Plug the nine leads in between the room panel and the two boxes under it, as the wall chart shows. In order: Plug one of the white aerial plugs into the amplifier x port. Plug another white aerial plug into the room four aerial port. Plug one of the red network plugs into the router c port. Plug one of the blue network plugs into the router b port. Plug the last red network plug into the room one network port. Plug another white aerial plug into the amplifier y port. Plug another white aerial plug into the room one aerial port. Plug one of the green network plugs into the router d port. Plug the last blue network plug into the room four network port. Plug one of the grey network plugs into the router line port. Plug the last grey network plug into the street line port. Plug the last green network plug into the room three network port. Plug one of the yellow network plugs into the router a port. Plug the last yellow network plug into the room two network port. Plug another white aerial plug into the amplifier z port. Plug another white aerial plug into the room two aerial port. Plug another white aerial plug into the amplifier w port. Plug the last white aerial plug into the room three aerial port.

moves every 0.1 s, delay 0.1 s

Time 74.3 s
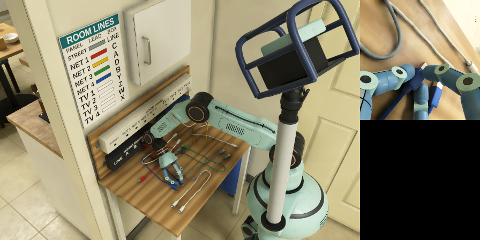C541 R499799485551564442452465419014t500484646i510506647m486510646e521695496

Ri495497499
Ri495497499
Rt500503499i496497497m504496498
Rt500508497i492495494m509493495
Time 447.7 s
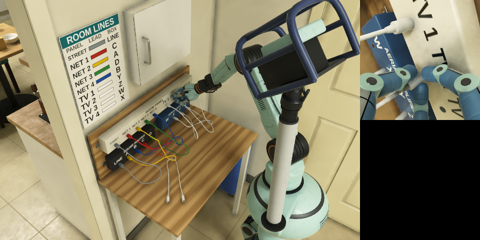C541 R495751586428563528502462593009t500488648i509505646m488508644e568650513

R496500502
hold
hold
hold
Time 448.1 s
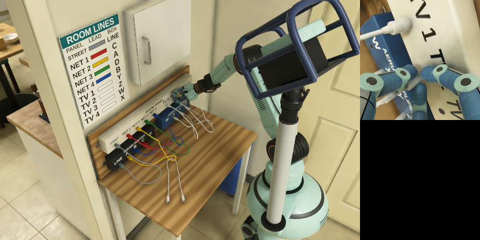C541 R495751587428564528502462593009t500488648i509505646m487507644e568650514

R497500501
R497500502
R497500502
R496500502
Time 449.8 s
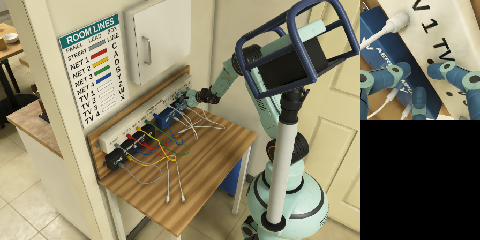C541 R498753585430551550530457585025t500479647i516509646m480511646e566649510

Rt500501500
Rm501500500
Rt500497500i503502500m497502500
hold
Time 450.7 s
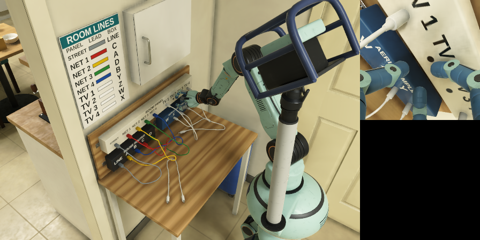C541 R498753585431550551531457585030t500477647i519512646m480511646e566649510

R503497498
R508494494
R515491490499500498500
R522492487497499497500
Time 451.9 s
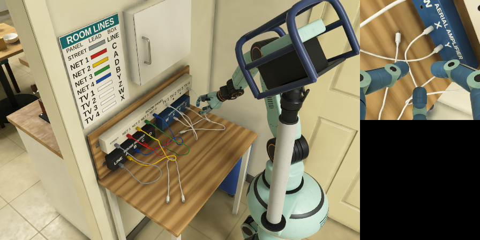C541 R532756568443578527512476596030t500477647i520512647m480511646e582637502

R524530505489496487500
R514537514489495487500
R500540519489495487500
R491540520491496488500
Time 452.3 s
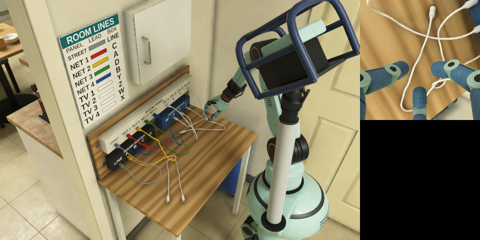C541 R541768569456589511503489599030t500477647i520512647m480511646e581643511

R487535517494497491500
R488530513496498494500
R490521509
R493514506500500499500
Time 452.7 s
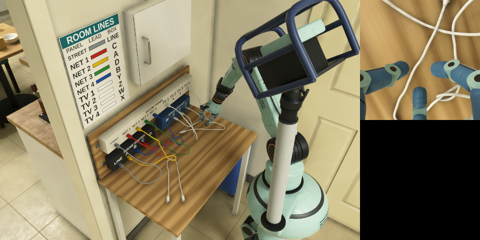C541 R536783576469595499497500600030t500477647i520512647m480511646e573657523

R496506502
hold
R500500500
hold
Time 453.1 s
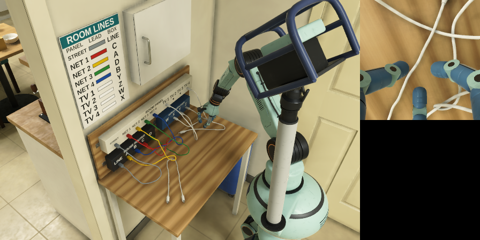C541 R534787578470595499497500600030t500477647i520512647m480511646e572660525

R499501500500500499500
R495506500500499493500
R491512500500498487500
R489515501500498485500
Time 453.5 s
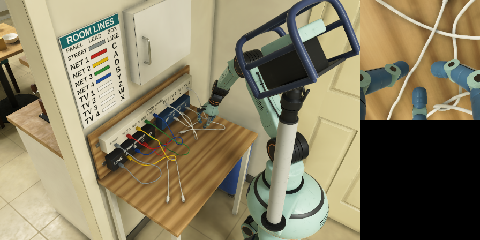C541 R534789578476597498496501600030t500477647i520512647m480511646e568663525

R489516501501498485500
R493515500501499491500
R497514500
R500512500500500499500
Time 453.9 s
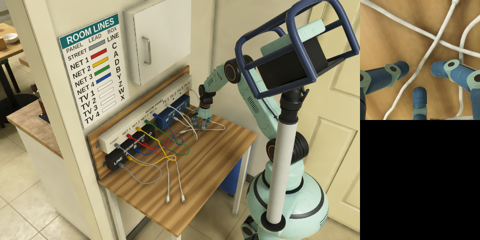C541 R530795578493600499494501600030t500477647i520512647m480511646e562668526

R499509500
R499505500
hold
hold
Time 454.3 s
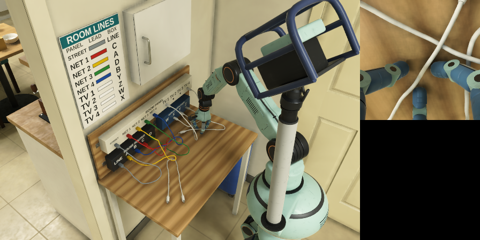C541 R530799578494600499494501600030t500477647i520512647m480511646e561671527

hold
Rt500506500i496497500m504498500
hold
Rt500506500
Rt500506500i496497500m504498500
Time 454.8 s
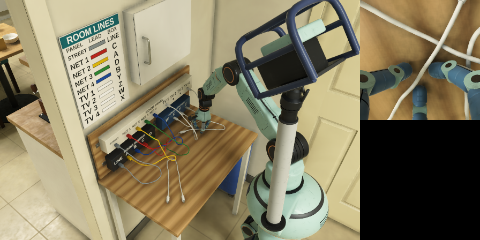C541 R530799578493600499494501600022t500482647i517510647m483510646e561671527

Rt500506500i496498500m504498500
Rt500506500i496498500m504498500
Rt500506500i495498500m504498500
Rt500506500i495498500m504498500
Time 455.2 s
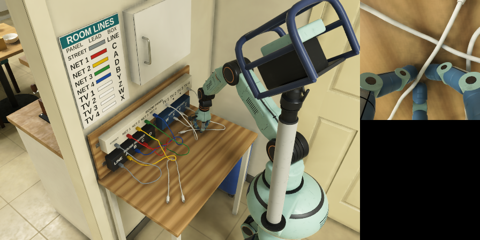C541 R530799578493600499494501600012t500489647i513507647m487508646e561671527

Rt500506500i495497500m504498500
Rt500506500i495497500m504498500
Rt500506500i495497500m504497500
Rt500506499i494496499m505497499
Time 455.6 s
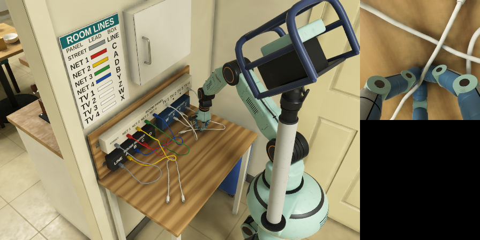C541 R530799578493600499494501600003t500494648i509505648m490506647e561671527

Ri493496498m506496499
R501499500t500503498i497497498m507496499
R503495500500500501500m505497499
R505489501500500502500t500508496i491494495m507496495
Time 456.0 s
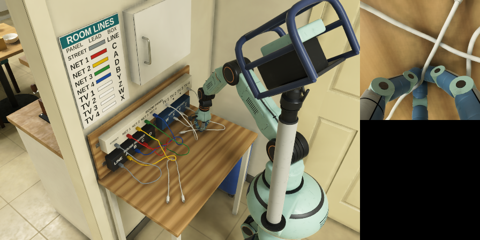C541 R530799578493600499494501600000t500495648i508505649m492505649e561671527

R508484501500500503500t500513494i485491492m512493492
R510480499500500504500t500515492i482489489m515491489
R511477496499500505500t500514492
R512475492499499505500i483488488
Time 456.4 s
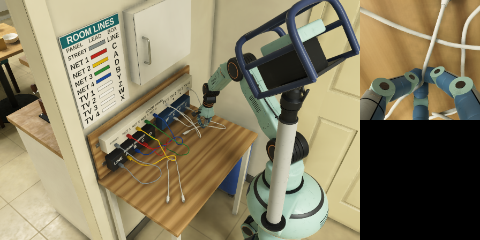C541 R534791578488599499494500600000t500497648i506505648m494505647e565665526

R513474487500497505500
R512474482499496505500
R511478478499494504500
R511481476499493504500
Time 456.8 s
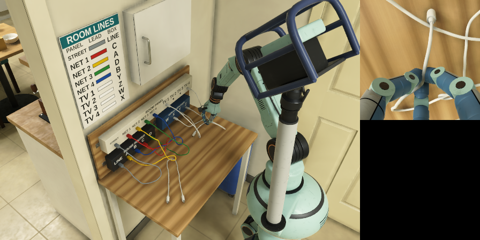C541 R539779570480598497488500599000t500497648i506506648m494506647e572652518

R510487474499492504500
R508494473499491503500
R506498468498489502500
R505500464498487502500
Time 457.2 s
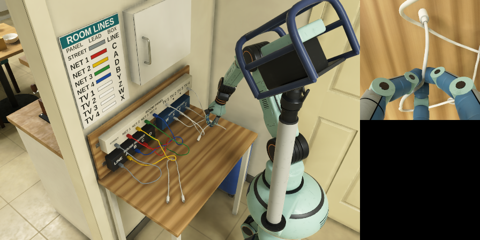C541 R543775560476597494476500597000t500497648i506506648m494506647e575646513

R504500465499486501500
R504501469499485501500
R505504480499484501500
R508509490500484500500
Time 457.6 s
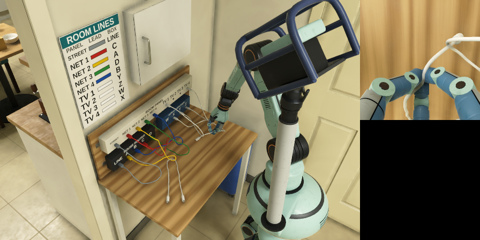C541 R545776545476596487453500588000t500497647i506506648m494506647e576642508

R511519500500484498500
R513528506501484497500
R514529511502487498500
R515526512502492498500
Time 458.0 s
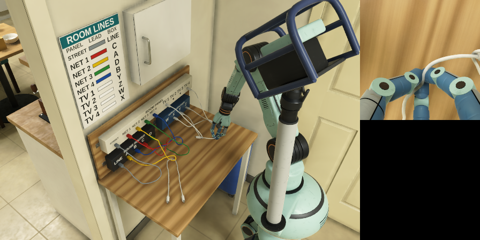C541 R550786546482597483434501575000t500497647i506506648m494506647e575649516

R516522513502494497500
R517520514502496497500
R516517515503497498500
R513513513503498498500
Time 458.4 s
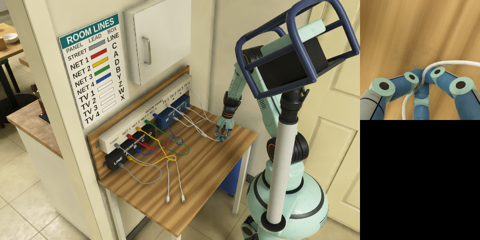C541 R558795552486598485429501571000t500497647i506506648m494506647e575656523

R510509511
R507506508501500499500
R504503504501500499500
hold
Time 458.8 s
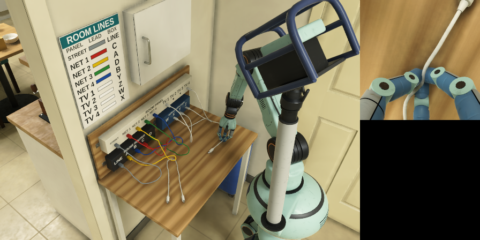C541 R561798556488598486429501570000t500497648i506506648m494506647e576658526

hold
hold
hold
hold
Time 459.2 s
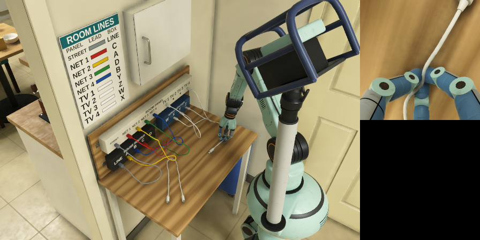C541 R561798556488598487429501570000t500497648i506506648m494506647e576658526

hold
hold
hold
hold
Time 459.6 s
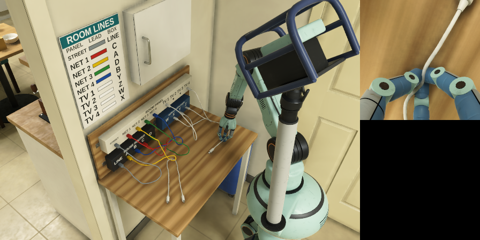C541 R561798556488598487429501570000t500497648i506506648m494506647e576658526

hold
hold
hold
hold
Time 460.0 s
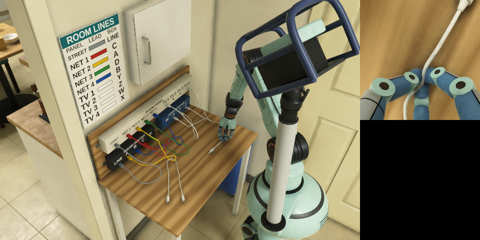C541 R561798556488598487429501570000t500497648i506506648m494506647e576658526

hold
hold
hold
hold
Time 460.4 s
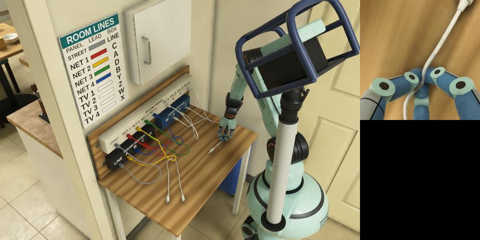C541 R561798556488598487429501570000t500497648i506506648m494506647e576658526

hold
Rt500511494i486489490m511491492
Rt500493499i501498496m497499497
Rt500473500i523510499m477511500
Rt500460500i533517499m468516500
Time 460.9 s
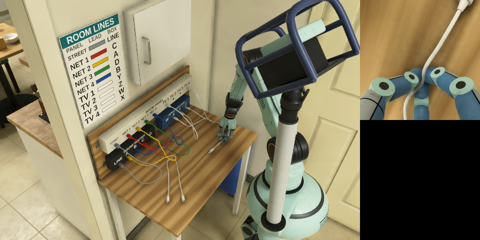C541 R561798556488598487429501570000t500496647i506505648m494506646e576658526

Rt500469500m470517502
Rt500480499m482510500
hold
hold
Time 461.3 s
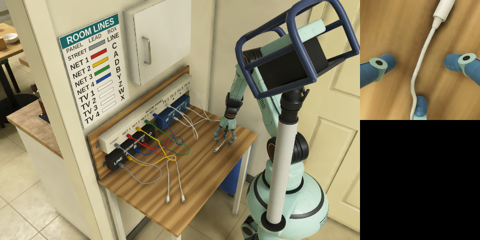C541 R561798556488598487429501570067t500459647i536521647m464521647e576658526

Rm497502500
hold
hold
hold
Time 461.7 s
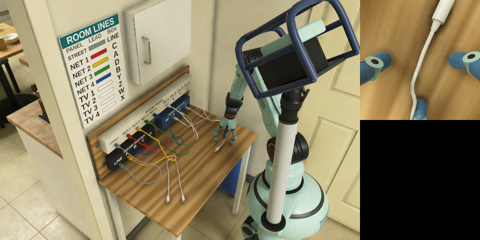C541 R561798556488598487429501570074t500455647i539522647m461523646e576658526

Rm498501500
hold
Rm498501500
hold
R500499500
R500497500
R500495500m500500501
R500493500m501499500
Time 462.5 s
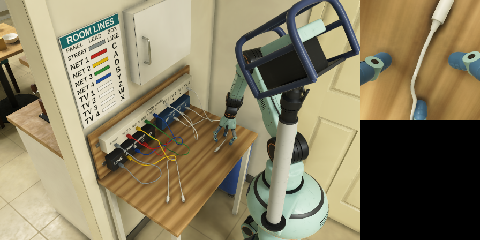C541 R561797556488598487429501570075t500455647i539522647m460523646e577657525

R500490500
R500487500
R500484500499500500500
R500483500
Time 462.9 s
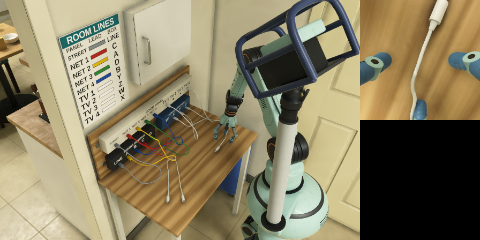C541 R561792556488598487429501570074t500455647i539522647m461523646e578654522

R500482500
R501483500
R500489500
R500496500
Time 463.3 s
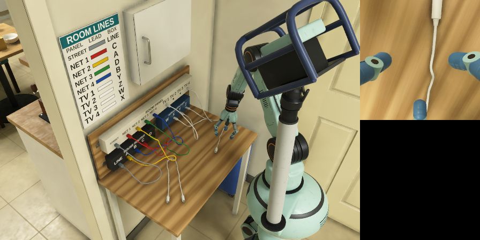C541 R561785556488598486429501570074t500455647i539522647m461523646e579650519

hold
hold
R500494500500499502500t500512500i490494500m510494500
R500489500500496503500
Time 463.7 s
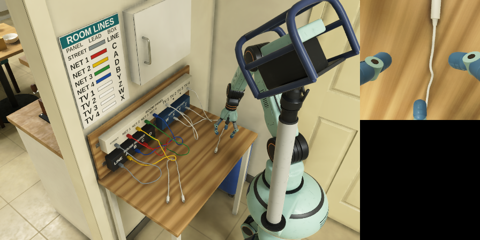C541 R561784556488598486428501570074t500455647i539522647m461523646e579650518

R500487499499493505500t500513500i489494500m510494500
R499488498497490507500t500513500i489494500m510494500
R498489497496488509500t500513500i489494500m510494500
R497491494496486510500t500506500i490495500m510494500
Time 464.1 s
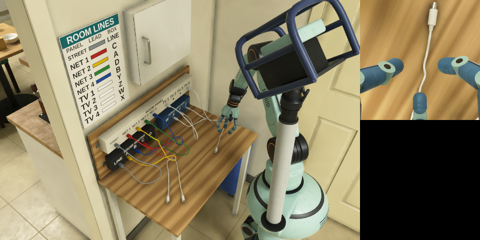C541 R560778555480596480419495559039t500475647i524514647m475514647e582647517

R496495491495485510500t500504500i495497500m505498500
R495498490494485510500i499499500m502499500
R495500492493486510500t500506498i496497498m504498498
R495502492493486510500t500501500i499499500m502499500
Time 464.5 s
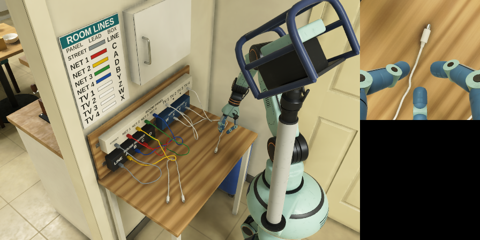C541 R558776551472591469410487542029t500478647i519511647m480512647e583648519

R494504496493485509500
R493507499492485508500
R492510502491485508500t500499500
R493510504491486508500
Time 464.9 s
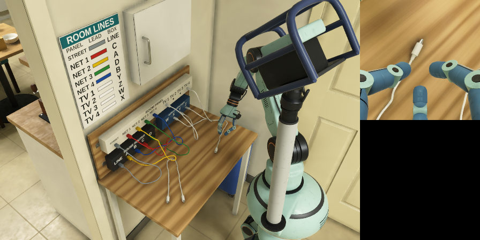C541 R555779550469581450405477522026t500479647i518510647m482511647e582659528

R493510504491485507500
R493511504491486507500
R492512505490486506500
R492512506490486505500
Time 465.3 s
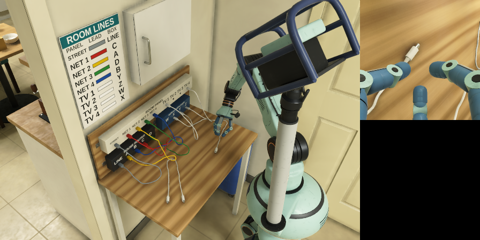C541 R553783551474571435405470506026t500479647i518510647m482511647e580669535

R492511505492488504500
R493511505493490504500
R494510504495494503500
R495508503497497501500
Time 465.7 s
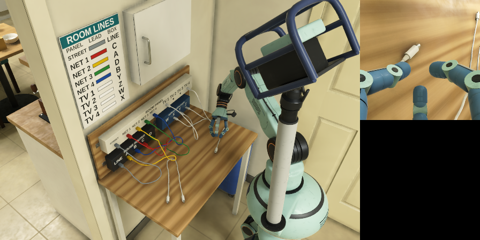C541 R549787553482561423407464494026t500479647i518510647m482511647e576685541

R497504502499498500500
hold
hold
hold
R501505488500502500500
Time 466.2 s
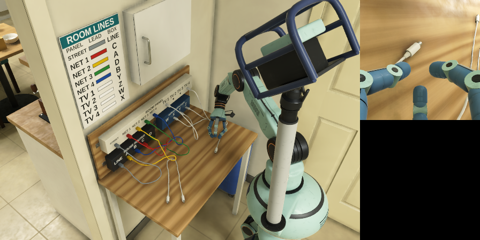C541 R548789553484560421407464492026t500479647i518510647m482511647e574690542

R502509476500503500500
R502510471501504500500
R501511473501504500500
R500513482
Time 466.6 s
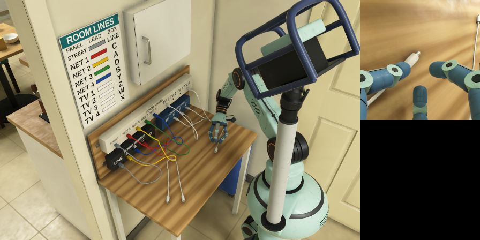C541 R549792545481560422407464496026t500479647i518510647m482511647e574686541

R499513492
R499512496
R500509498
R500507499
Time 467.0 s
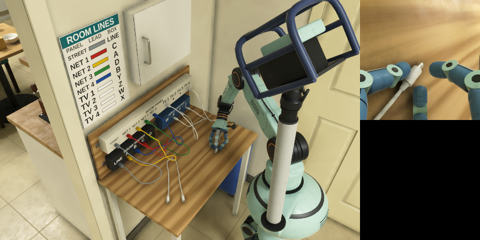C541 R549797540479560423407464497026t500479647i518510647m482511647e573687541

R500505500
R500504500
R499504500
Rm497498501
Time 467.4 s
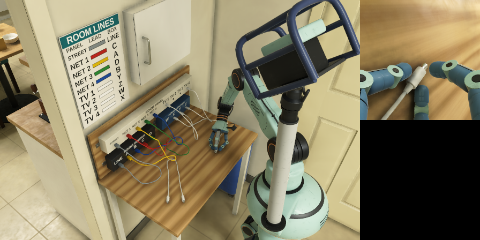C541 R549799540479560423407464497024t500481646i518510647m484512646e573688541

Rt500497501
Rt500508501i492495500m507493501
Rt500519496i490495500m513490495
R499503500t500517496
Rt500510497m505492496
Rm505488495
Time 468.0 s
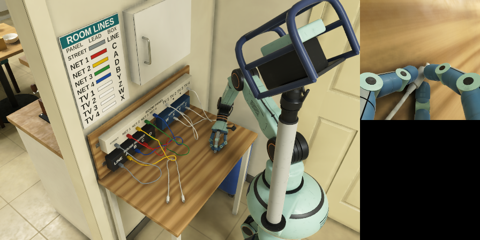C541 R549799540479560423407464497010t500490646i511506647m489512647e573689541

Ri499499499
Ri498498498
hold
hold
hold
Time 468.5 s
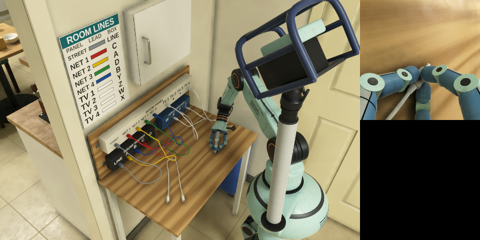C541 R549799540479560423407464497008t500490647i508505646m489511647e573689541

R500502500
R500503500
hold
R500502500i500500501
R500499500i500501502
R500496500
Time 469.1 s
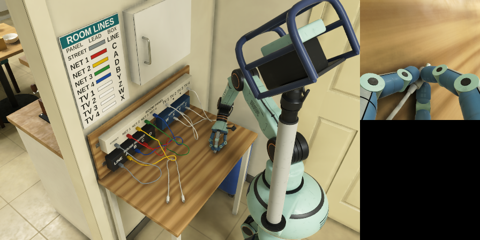C541 R549799540479560423407464497008t500490646i509505646m489512647e573689541

R500493500
R500490500m507489495
R500488500i500499499
R500489500
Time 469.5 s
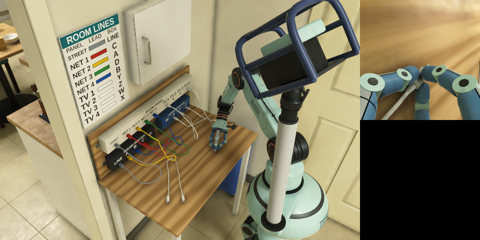C541 R549796540479560423407464497009t500490647i509506648m488511647e573686541

R500493499
hold
hold
hold
R499492501
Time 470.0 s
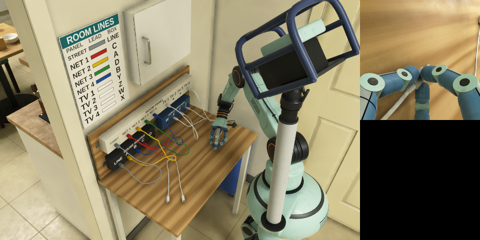C541 R549793539479560423407464497008t500490647i509505647m488511647e573684540

R498482502500502500500
R497474504500507500500
R495471506500511500500
R492470508500515501500
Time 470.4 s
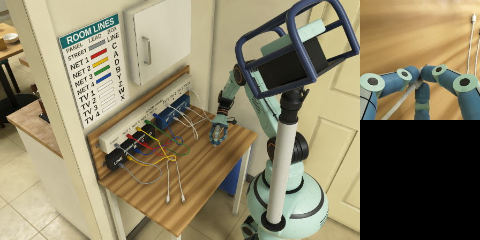C541 R548787540476561424407464501008t500490647i509505647m488511647e575678538

R491473509500517501500
R490474510500518500500
R490477510500518500500
R489480510500518500500
